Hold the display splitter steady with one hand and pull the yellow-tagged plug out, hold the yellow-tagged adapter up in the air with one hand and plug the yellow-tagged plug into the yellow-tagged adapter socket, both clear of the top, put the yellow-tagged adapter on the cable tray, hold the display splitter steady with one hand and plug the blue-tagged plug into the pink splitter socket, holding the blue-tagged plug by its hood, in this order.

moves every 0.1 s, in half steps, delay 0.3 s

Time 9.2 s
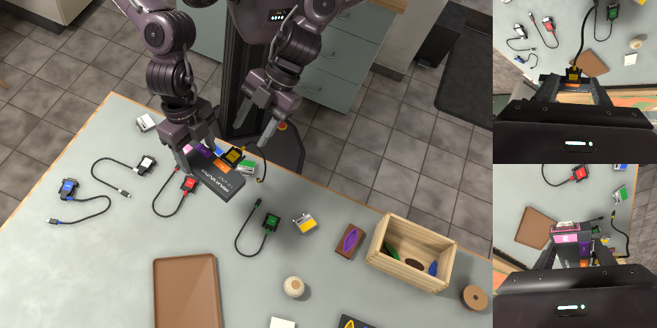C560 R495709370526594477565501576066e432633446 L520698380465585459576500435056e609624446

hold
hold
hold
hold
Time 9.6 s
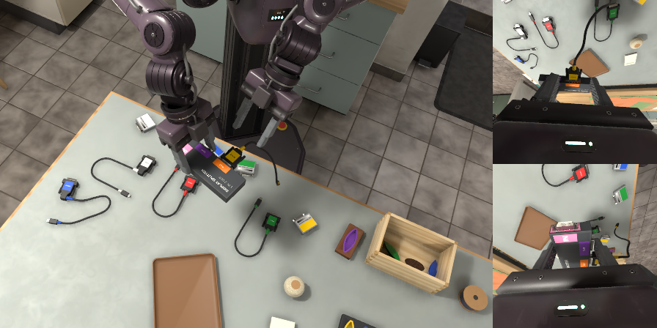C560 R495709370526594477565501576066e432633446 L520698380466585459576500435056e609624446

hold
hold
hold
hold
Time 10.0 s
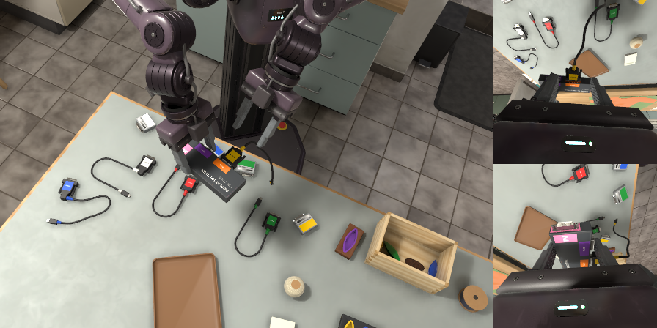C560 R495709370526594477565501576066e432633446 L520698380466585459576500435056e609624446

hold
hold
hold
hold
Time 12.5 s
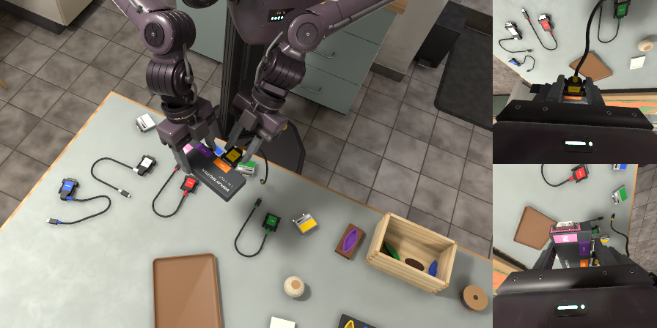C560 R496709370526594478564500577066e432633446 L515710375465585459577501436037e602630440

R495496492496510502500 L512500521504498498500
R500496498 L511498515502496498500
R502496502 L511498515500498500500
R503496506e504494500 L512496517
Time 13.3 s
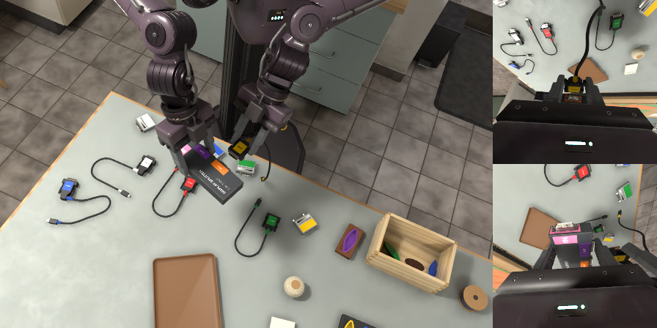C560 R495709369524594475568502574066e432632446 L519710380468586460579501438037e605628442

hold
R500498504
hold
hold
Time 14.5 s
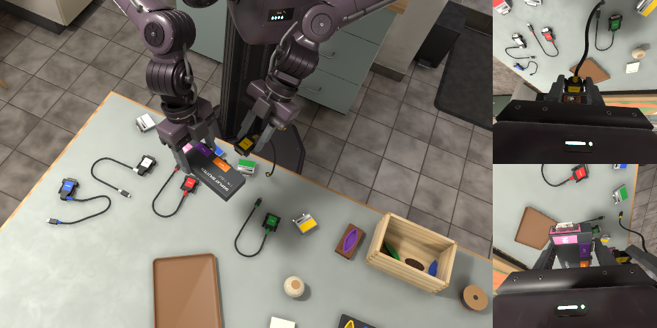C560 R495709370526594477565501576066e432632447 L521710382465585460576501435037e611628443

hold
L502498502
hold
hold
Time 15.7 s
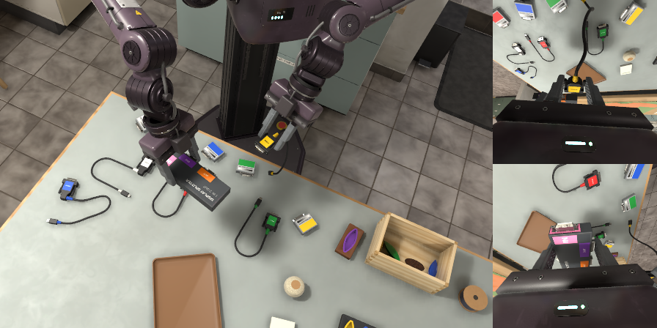C560 R485717365527594479561500579066e430635446 L536709384463584462572501431037e622627447

R410566462498488500500 L618498521500512498500e576520565
R410566462498488500500 L618500519500512500500e569522568
R414562464498488500500 L616498517502514500500e558522565
R422558465498488500500 L612498518502514498500e551532555
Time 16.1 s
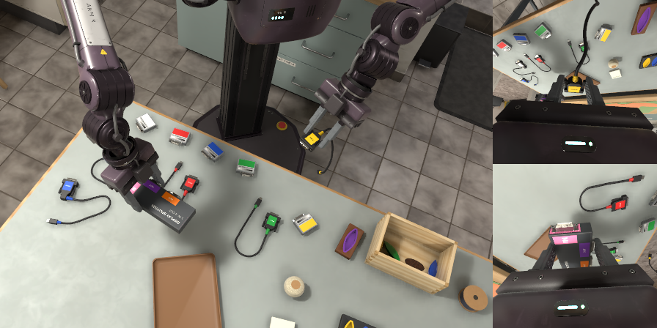C560 R466732356530594482553499585066e429641442 L562709388459584465565500424037e643630460

R437554472498492500500 L594500515500510498500e542536542
R454552482498494500500 L570500514500506498500
R475552490 L541498508500504498500
R490552497 L518498504
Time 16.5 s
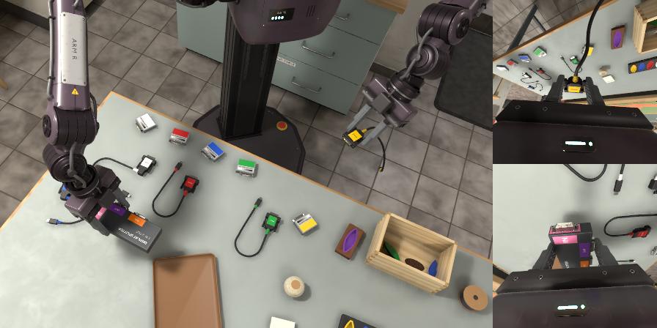C560 R448746348531594485544500590066e431646432 L586709391456585470557500418037e657636475

R498552500500500500500
R502550502 L504498502
R504542504
R502528504
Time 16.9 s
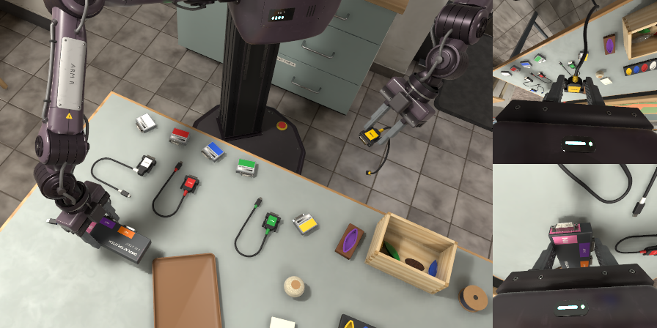C560 R442759346532594485542500591066e433653426 L593710392456585471555500416037e661640480

R502514504
R502504504500500500518
hold
hold
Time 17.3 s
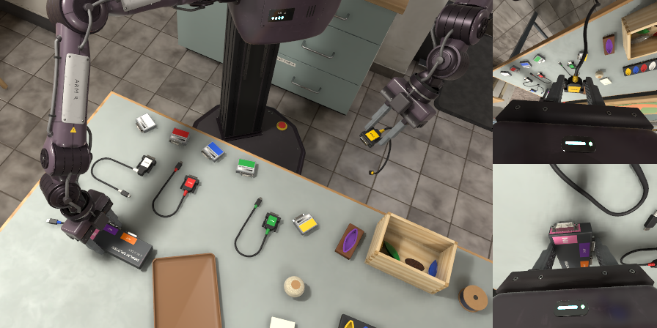C560 R442768346532594486542500591066e434658422 L594709392456585471555500416037e661640480

R500498502
hold
hold
hold
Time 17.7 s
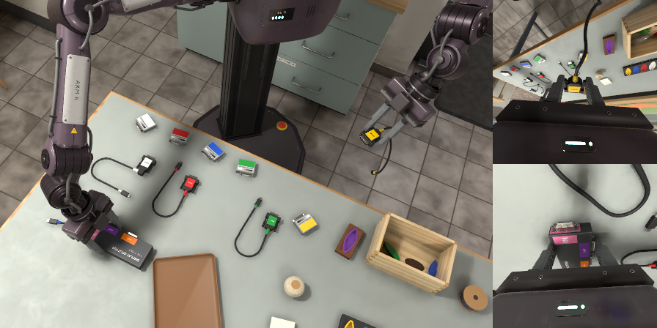C560 R443768346532594486542500591067e434659422 L594709392456585471555500416037e661640480

hold
hold
hold
hold
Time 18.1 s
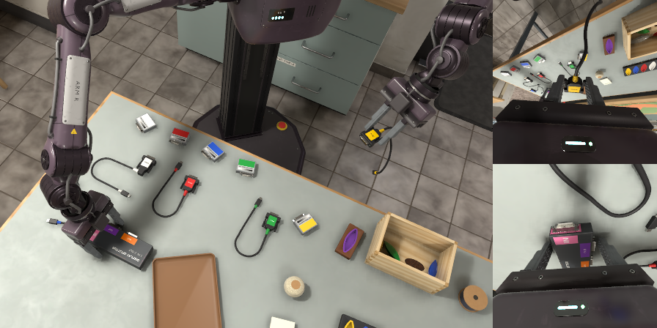C560 R442769346532594486542499591084e435659422 L594709392456585471555500416037e661640480

hold
R500480504
R502458504498500500486
R502428504498502500500
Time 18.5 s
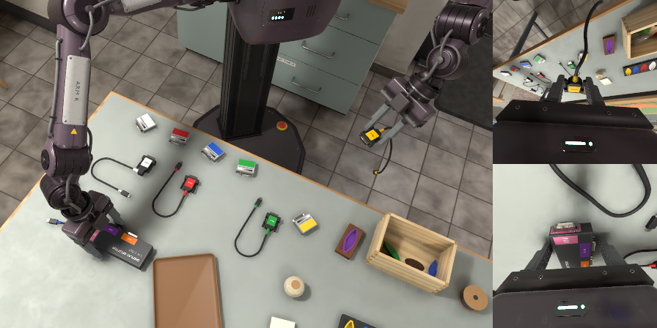C560 R442769346532594486542499591084e435659422 L594709392456585471555500416037e661640480

R505410506500506498500
R511418509497514494500
R517442512495524490500
R525468514493532487500
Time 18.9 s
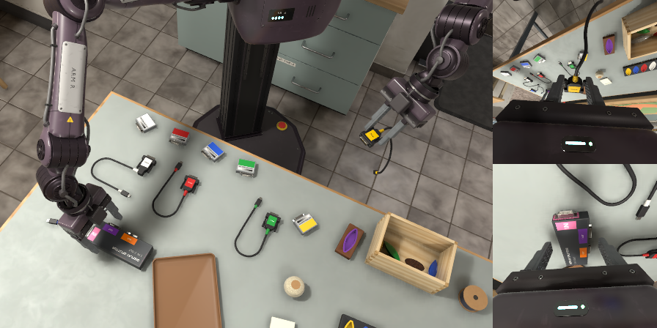C560 R443755346532593484544500590075e432652427 L594709392456585471555500416037e661640480

R536484515491536487500e459528558
R548490518491540489500e469522553
R560488517491542489500e476510548 L502500504
R572488517491540491500e483516534
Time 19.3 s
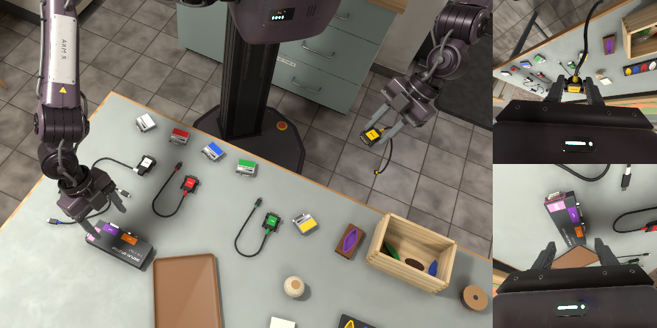C560 R447747348535590474560500580070e426653437 L594709392456585471555500416037e661640480

R580490519493536495500e490520517
R576494517498528498500e494532499
R561496512500518500500
R551498509502514502500
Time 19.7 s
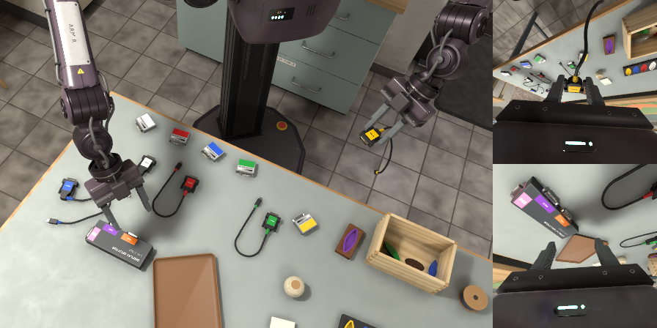C560 R461746351530585458582500558070e420657447 L594709392456585471555500416037e661640480

R545498510502512502500
R541498512502512502500e507644485
R549500513506510501500e525648472
R563500512508506503500
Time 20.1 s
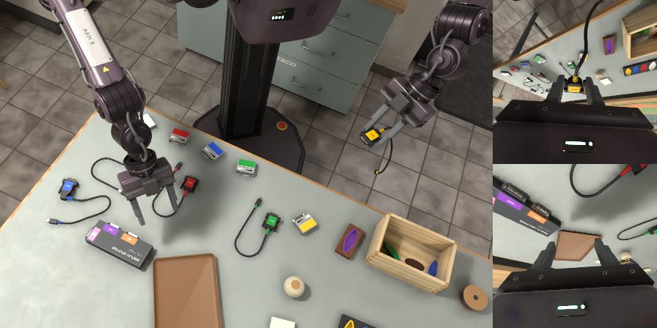C560 R475745352523586454589500545070e419666446 L594710392456585471555500416037e661640480

R567500510509506505500
R567500508509504505500
R567500508508502503500e550520435
R567502508510502503500e536476434
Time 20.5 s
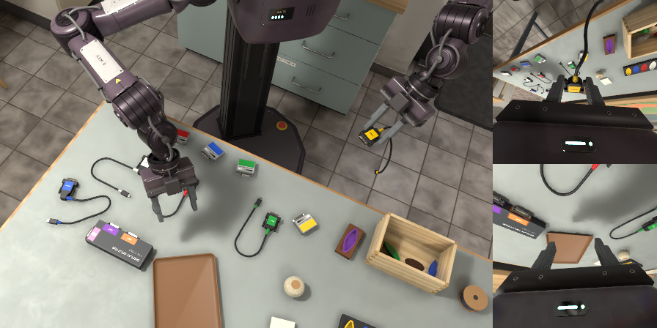C560 R486746354519588456592499539070e423693441 L593709392456585471555499416037e661639480

R565502508511502505500e534454433
R565500508513500505500e538448434
R571502509514498505500e552444431
R577504509517498506500e564444430
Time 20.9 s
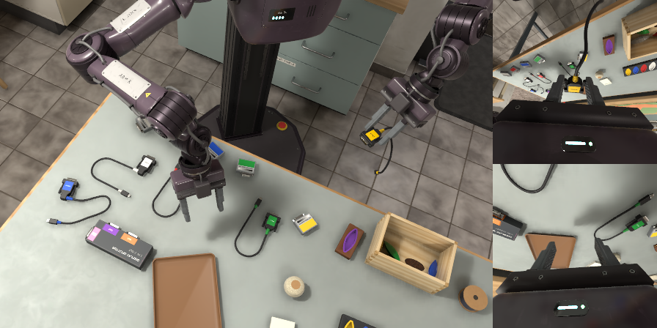C560 R501746355515592463593500537070e433698427 L594710392456585471555500416037e661640480

R579504507517498508500e580450430
R587504508519494508500e592452435
R607506510525490512500e626440432
R627508510531488513500e667436436 Le500506496
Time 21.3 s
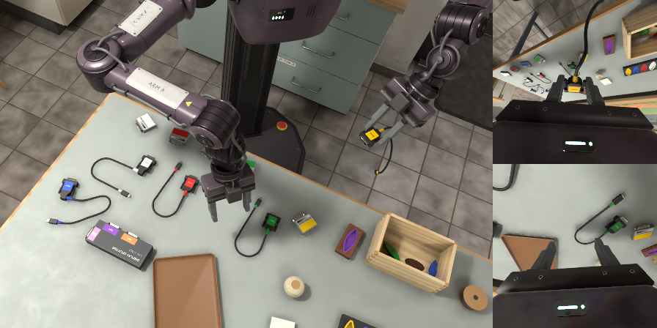C560 R517747357511596473593500537070e444686412 L594710392456585471555500416037e661639480

R621506509530488515500e677444459
R601506509525486514500e669456484
R587506508523486512500e663472505
R575504507519488510500e661482523
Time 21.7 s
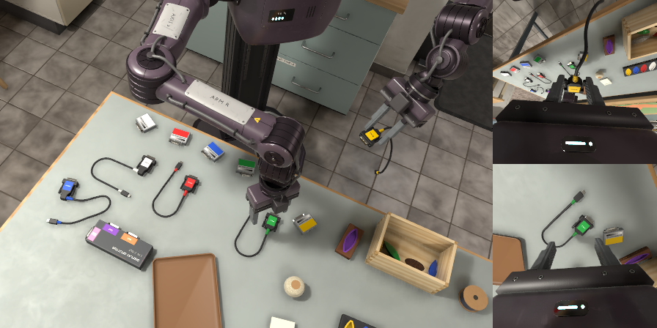C560 R541749358503600494590500544070e471673398 L594710392456585471555500416037e661640480

R557502505515492509500e646494537
R541504504511494507500e631516548
R532498503507494505500e613524552
R520496502502496502500e571520534
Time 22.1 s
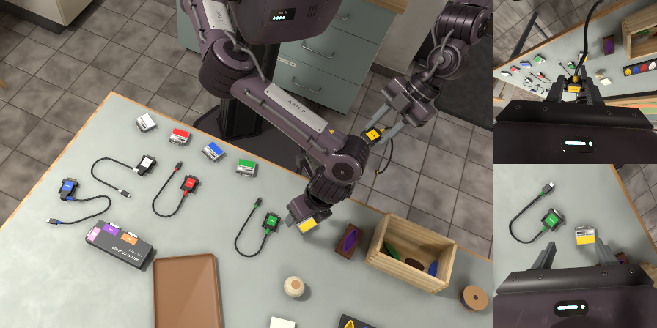C560 R560751359493599511585500552070e506665398 L594710393456585471555500416037e661640480

Re526508518
hold
hold
R495500507
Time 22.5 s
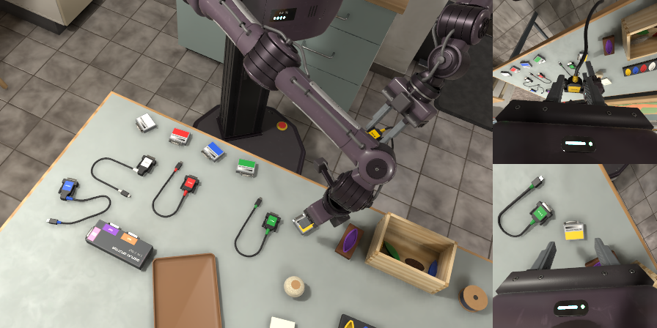C560 R567750358490598515584501555070e528668407 L595710393456585471555500416037e661640480

hold
hold
hold
R491516509e496508498
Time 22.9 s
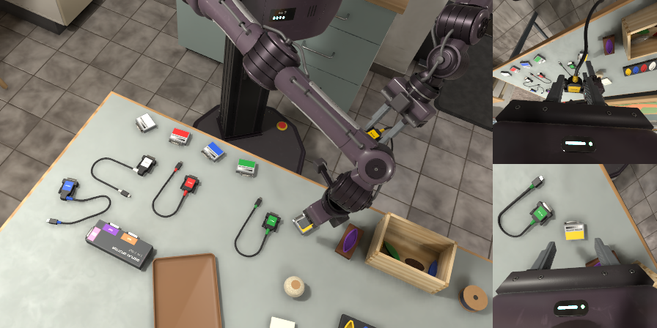C560 R566751358490598515584500555070e528668407 L594710392456585471555500416037e661640480

R489534511502500500500e489504493
R485554513e483510490 Le496500496
R483562516e485520487
R489556515500500498500e489526493
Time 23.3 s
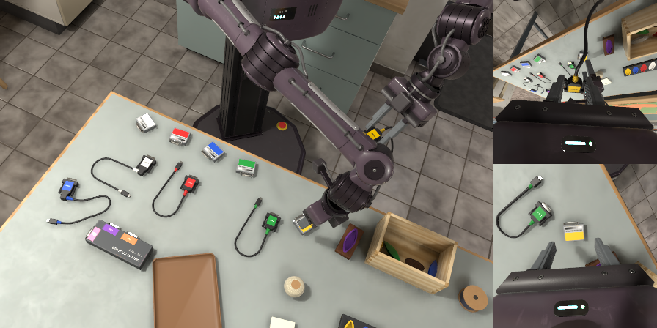C560 R566753359490598515584500555070e527668406 L594709392456585471555500416037e661639480

R491548513500500498460
R493526509500500500460
R495510507500500500460
hold
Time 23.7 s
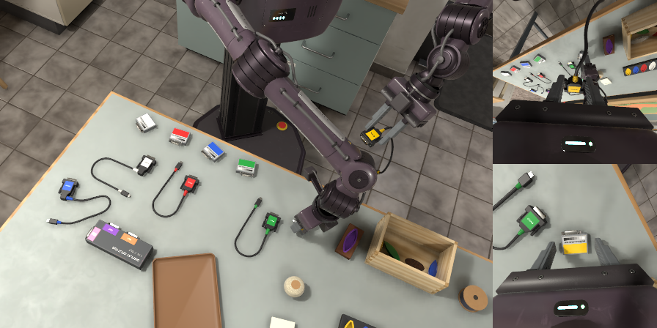C560 R564766361490598516584500555070e523670404 L594709392456585471555500416037e661639480

R496498502500500500460
R496498502500500500460
R496498504500500500490
R494498505500500498490
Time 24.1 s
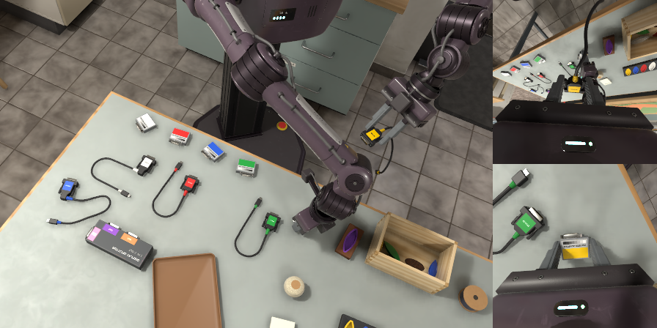C560 R564769361490598516584500555050e523672403 L594710393456585471555500416037e661639481

R496498504500500498490
hold
hold
hold
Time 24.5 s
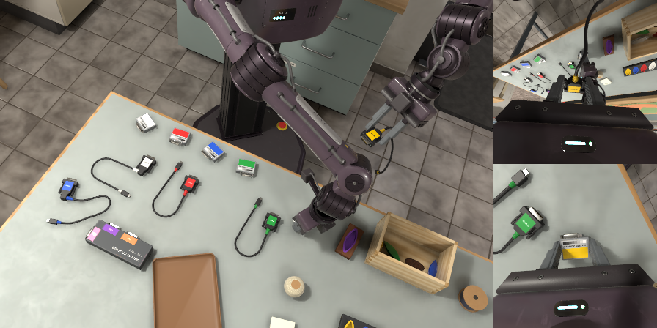C560 R564769361490598516584499555049e522672403 L594710392456585471555500416037e661639480

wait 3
R494498503
R492498503
R490500505
hold
hold
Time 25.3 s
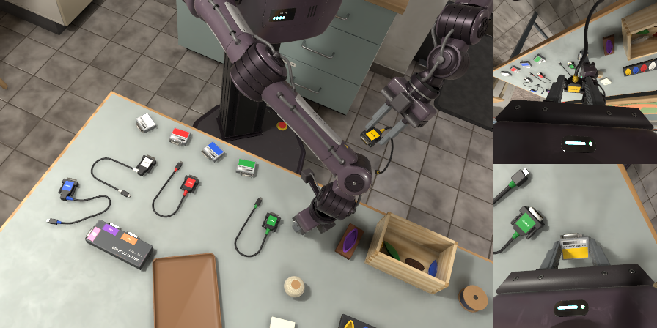C560 R564769361490598516584499555049e522672403 L594710392456585471555500416037e661639480

R496496502
R496476502
R496450502
R492430505500494500500 L494496503
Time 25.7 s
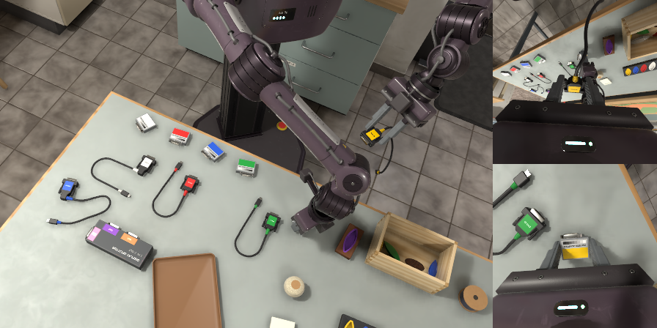C560 R563769362490598516584499555049e521672403 L594710392456585471555500416037e661639480

R487424507500486500500 L492496503500502500500
R481442508500472500500 L486498499500506500500
R473466511500458500500 L480500498500508500500
R465476511500442500500 L474500496500510500500
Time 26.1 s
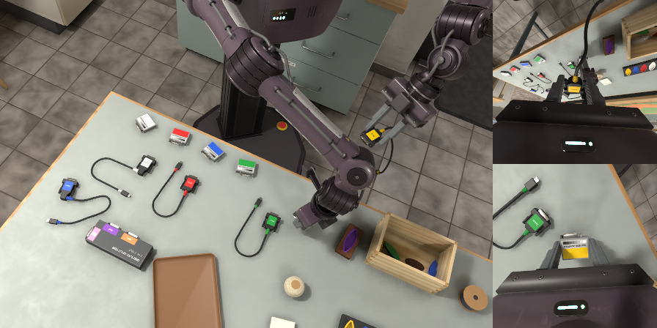C560 R563759361490598516583499556049e519666402 L594710392456585471555500416037e661639480

R459472512500430500500e474450504 L469498495500512500500
R457468514500424500500e473442509 L465496495500512500500
R457468514500424500500e469444511 L466498497500512500500
R457468514500424500500 L466498497500514500500
